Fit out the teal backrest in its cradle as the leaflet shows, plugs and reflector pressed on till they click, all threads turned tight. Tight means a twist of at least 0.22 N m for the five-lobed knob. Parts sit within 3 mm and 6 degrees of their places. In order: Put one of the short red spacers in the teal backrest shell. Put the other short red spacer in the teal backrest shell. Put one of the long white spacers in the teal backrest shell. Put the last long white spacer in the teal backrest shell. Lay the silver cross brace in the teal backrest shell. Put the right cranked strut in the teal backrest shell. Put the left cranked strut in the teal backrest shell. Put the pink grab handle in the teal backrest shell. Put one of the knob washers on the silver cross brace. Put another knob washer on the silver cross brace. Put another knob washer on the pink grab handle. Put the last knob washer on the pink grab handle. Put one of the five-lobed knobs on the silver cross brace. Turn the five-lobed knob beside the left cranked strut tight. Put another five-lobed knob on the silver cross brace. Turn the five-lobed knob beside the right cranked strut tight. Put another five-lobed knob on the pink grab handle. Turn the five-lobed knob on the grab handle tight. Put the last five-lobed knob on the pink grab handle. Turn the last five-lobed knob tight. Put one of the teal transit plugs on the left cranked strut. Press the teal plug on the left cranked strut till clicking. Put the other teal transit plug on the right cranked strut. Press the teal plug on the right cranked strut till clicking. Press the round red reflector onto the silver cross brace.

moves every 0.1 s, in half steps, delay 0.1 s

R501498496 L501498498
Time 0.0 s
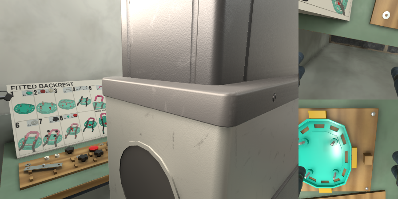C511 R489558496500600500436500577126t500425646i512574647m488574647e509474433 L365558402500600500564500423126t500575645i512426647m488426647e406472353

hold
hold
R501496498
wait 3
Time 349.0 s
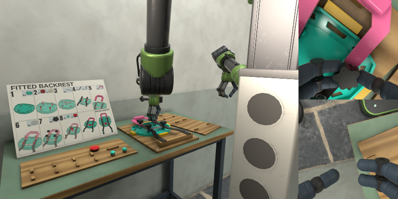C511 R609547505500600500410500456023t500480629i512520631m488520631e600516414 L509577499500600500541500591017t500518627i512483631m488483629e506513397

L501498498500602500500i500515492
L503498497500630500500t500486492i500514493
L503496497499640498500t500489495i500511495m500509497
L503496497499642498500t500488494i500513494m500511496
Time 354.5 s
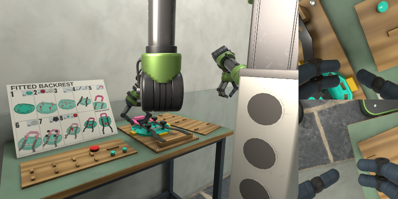C511 R609547505500600500410500456023t500480629i512520631m488520631e600516414 L485567444501600501403501478021t500520630i512481630m488482630e508517359

L450546377496434501500
L465564416496454501500
L480568452498474501500
L492550481
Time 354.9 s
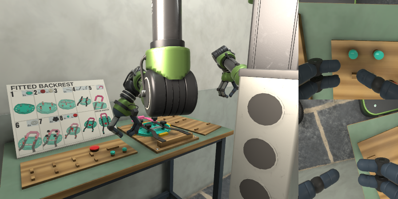C511 R609547504500600500410500456023t500480629i512520631m488520631e600516415 L477575425500600500417500445021t500520630i512481630m488482630e512516350

hold
hold
hold
hold
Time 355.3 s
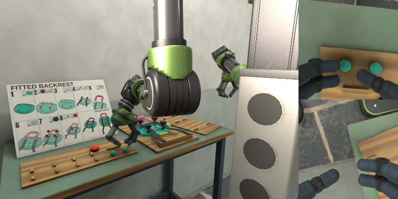C511 R609547505500600500410500456023t500480629i512520631m488520631e600516414 L476580423500600500418500443021t500520630i512481630m488482630e512516350

hold
hold
L500502500
hold
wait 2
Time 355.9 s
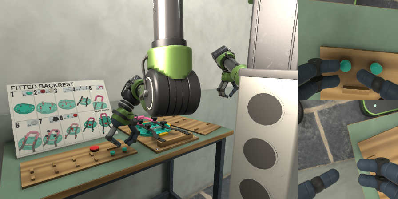C511 R609547505500600500410500456023t500480629i512520631m488520631e600516414 L476580424500600500418500443021t500520630i512481630m488482630e512516350

L501512502
L501524502
L502530501
L502528499
L502518499
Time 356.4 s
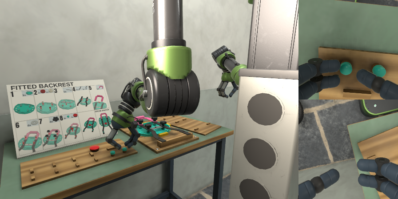C511 R609547505500600500410500456023t500480629i512520631m488520631e600516414 L476584424500600500418500443021t500520630i512481630m488482630e512516351

hold
hold
Lt500495499i500504500m500504500
Li500505500
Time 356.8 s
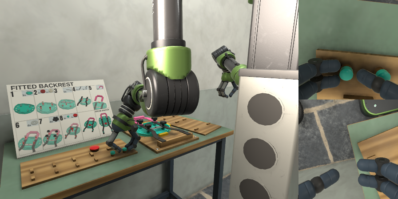C511 R609547505500600500410500456023t500480629i512520631m488520631e600516414 L476585424500600500418500443020t500520630i512481630m488482630e511516351

Lt500495500i500505500m500505500
Lt500495500i500505500m500505500
Lt500495500i500505500m500505500
Lt500499500i500501500m500501500
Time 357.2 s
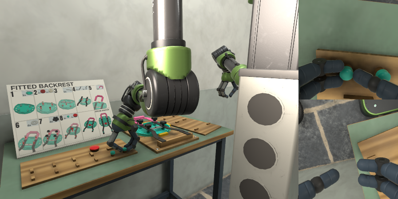C511 R609547505500600500410500456023t500480629i512520631m488520631e600516414 L476585424500600500418500443009t500514630i512487631m488487631e511516351

Lt500498498i500501499m500501499
Lt500495497i500503498m500503498
Lt500494496i500504497m500504497
L500496500t500495497
L500494500t500495497i500504498m500505498
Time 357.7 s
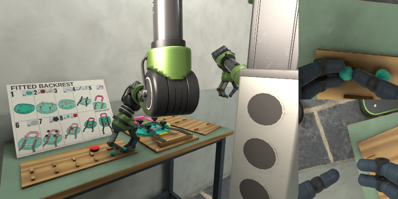C511 R609547505500600500410500456023t500480629i512520631m488520631e600516414 L476585424500600500418500443008t500513629i512487630m488487630e511516351

hold
hold
hold
L506468500500502500500
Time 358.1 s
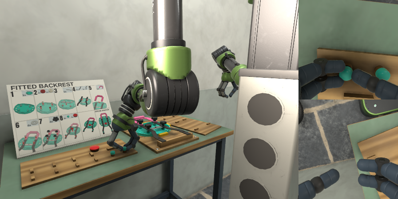C511 R609547505500600500410500456023t500480629i512520631m488520631e600516414 L476585424500600500418500443008t500513629i512487630m488488630e511516351

L519442507500506500500
L552432522500522500500
L589444541500540500500
L618466553498554501500
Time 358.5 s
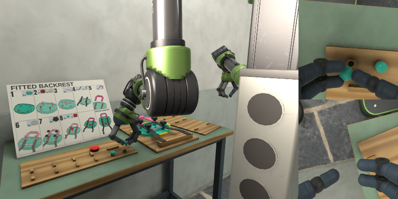C511 R609547505500600500410500456023t500480629i512520631m488520631e600516414 L481577426500600500414500448008t500513629i512487630m488488630e510516351

L630484560500558500500
L628496561499556498500
L616502554499552498500
L589514541499540498500
